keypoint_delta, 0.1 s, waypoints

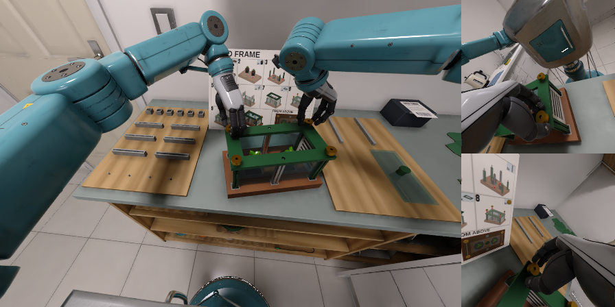R 234 281 377, 0 100 0, 98 0 21, 32, tips 15 24 124, 24 70 126, 6 71 126. L -2 283 347, 0 100 0, -55 0 84, 31, tips 15 -24 124, 24 -70 125, 7 -70 125. Base. Head 6 49. Camera 1257, 0 75 66, 100 0 0

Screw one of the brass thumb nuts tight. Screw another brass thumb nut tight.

R500495500498500491502500509t500500500i500500500m500500500 L500494500490500498509500502t500500500i500501500m500500500 B500500500 E500499
